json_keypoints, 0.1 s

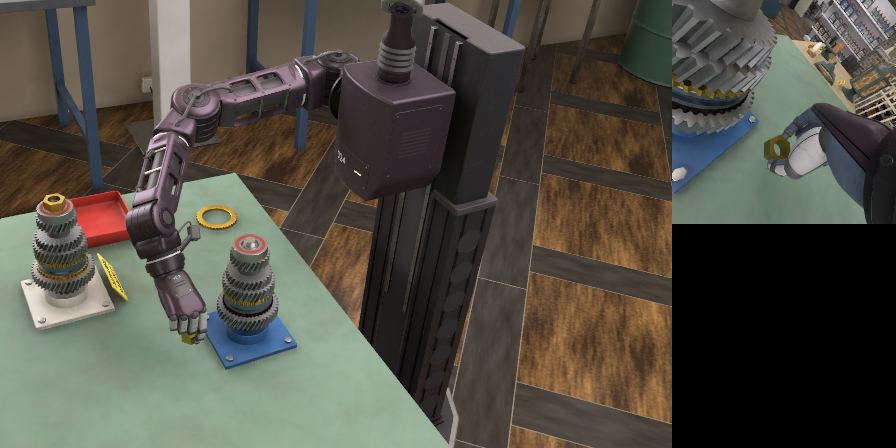R 505 141 67, -1 0 -100, -17 98 0, 17, tips 12 19 105, 13 59 105, 5 38 53, -9 36 47, -18 35 43. Base. Camera 846 1045 992, -46 -68 -58, -86 50 10
{"arm": {"points": [506.2, 140.2, 187.0, 508.6, 122.6, 66.9, 502.2, 158.6, 67.1], "thumb": [12.1, 19.0, 104.6], "index": [13.1, 58.5, 105.1], "middle": [5.5, 37.7, 53.2], "ring": [-8.7, 35.8, 47.2], "little": [-18.4, 34.8, 42.6]}, "base": [0.0, 0.0, 0.000]}

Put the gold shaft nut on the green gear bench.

{"arm": {"points": [505.9, 140.2, 152.5, 507.2, 130.1, 32.5, 503.5, 150.8, 32.6], "thumb": [13.1, 32.0, 101.5], "index": [14.7, 46.5, 102.2], "middle": [5.5, 37.7, 53.1], "ring": [-9.0, 35.2, 47.0], "little": [-17.9, 34.9, 43.4]}, "base": [0.2, -0.1, 0.000]}
